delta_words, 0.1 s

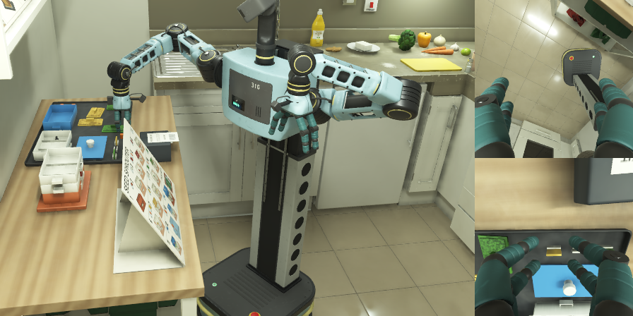R -408 844 1729, 0 100 0, 14 0 -99, 38, tips 19 -27 131, 19 27 131, -19 27 131, -19 -27 131. L 178 602 1201, 0 100 0, -64 0 77, 112, tips 19 66 131, 19 -66 131, -19 -66 131, -19 66 131. Base. Camera 927, 2 49 87, 100 -4 0

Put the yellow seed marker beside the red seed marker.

R left 3 down 1 near 1 open 1t500500500i500500500m500500500r500500500 L right 0 tipaway 0 B500500500
